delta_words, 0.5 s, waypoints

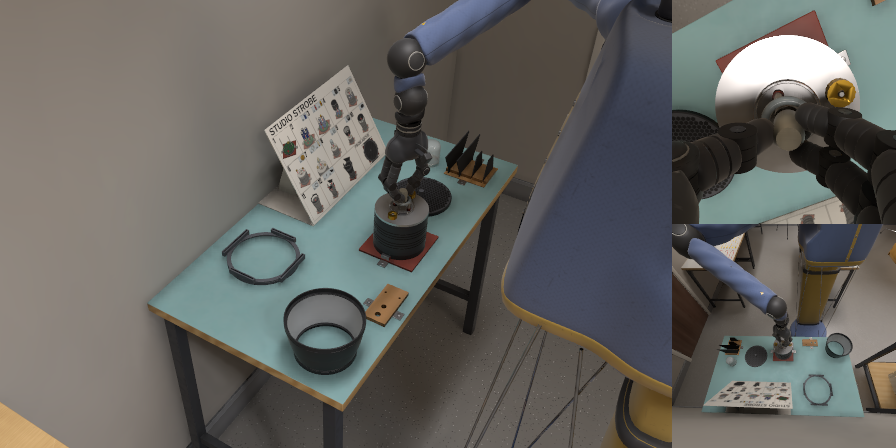R 174 1126 1459, 0 100 0, -87 0 -49, 11, tips 0 -18 176, 15 17 178, -15 15 178. Base. Camera 2070, 0 65 76, 100 0 0

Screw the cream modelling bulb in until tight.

R right 1 up 1 near 2 cw 21 close 11t500508497i500495498m500495499 B500500500
